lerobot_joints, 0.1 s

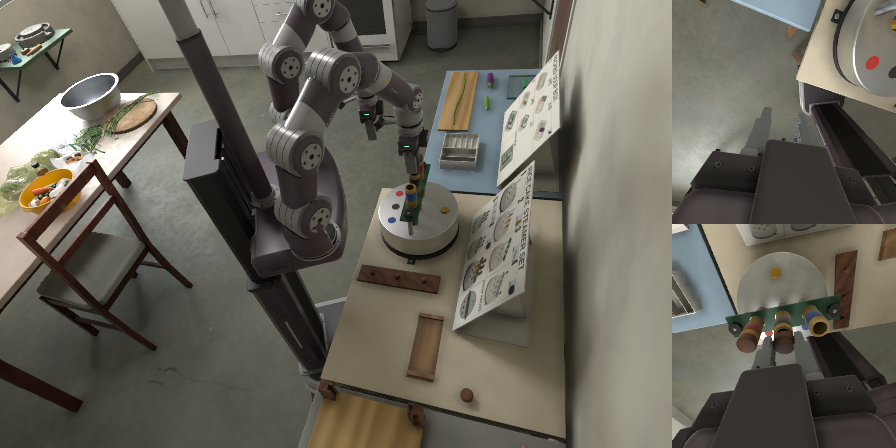R joints -37 12 32 94 0 42 63, 362 36 288, 0 -1 -100, -44 -90 1, 29. L joints 27 7 33 123 1 17 -46, 291 306 228, 0 -1 -100, -32 -95 1, 36. Torso joints 822. Base. Camera 182 -858 1116, -6 67 -74, 97 -14 -21
{"right_j1.pos": -36.9, "right_j2.pos": 12.0, "right_j3.pos": 32.5, "right_j4.pos": 93.5, "right_j5.pos": -0.5, "right_j6.pos": 42.1, "right_j7.pos": 63.3, "right_grip.pos": 31, "left_j1.pos": 26.9, "left_j2.pos": 7.3, "left_j3.pos": 33.0, "left_j4.pos": 123.4, "left_j5.pos": 0.7, "left_j6.pos": 16.5, "left_j7.pos": -46.0, "left_grip.pos": 38, "t1.pos": 822.2, "forward.pos": 0.0, "left.pos": 0.0, "turn_left.pos": 0.0}

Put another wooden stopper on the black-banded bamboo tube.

{"right_j1.pos": -36.9, "right_j2.pos": 12.8, "right_j3.pos": 33.1, "right_j4.pos": 93.5, "right_j5.pos": -0.5, "right_j6.pos": 40.7, "right_j7.pos": 63.4, "right_grip.pos": 0, "left_j1.pos": 26.9, "left_j2.pos": 7.3, "left_j3.pos": 33.0, "left_j4.pos": 123.4, "left_j5.pos": 0.7, "left_j6.pos": 16.5, "left_j7.pos": -46.0, "left_grip.pos": 38, "t1.pos": 822.2, "forward.pos": 0.1, "left.pos": 0.0, "turn_left.pos": 0.0}
